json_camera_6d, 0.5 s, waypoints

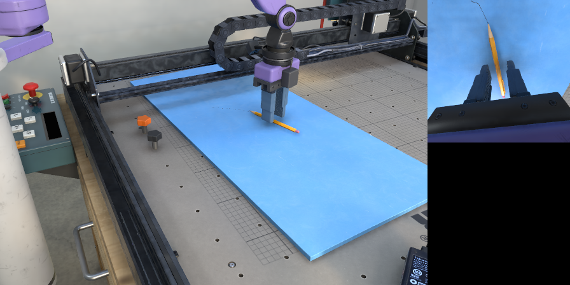R 136 -66 901, 1 86 51, 73 -35 58, 30. Camera 437, -1 -86 -51
{"arm": {"position": [0.136, -0.066, 0.901], "rotation": [-0.681, -0.371, 0.632, 0.732, -0.352, 0.583], "gripper": 0.030}}

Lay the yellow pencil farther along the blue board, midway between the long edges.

{"arm": {"position": [0.137, -0.059, 0.904], "rotation": [-0.681, -0.370, 0.632, 0.732, -0.355, 0.581], "gripper": 0.000}}
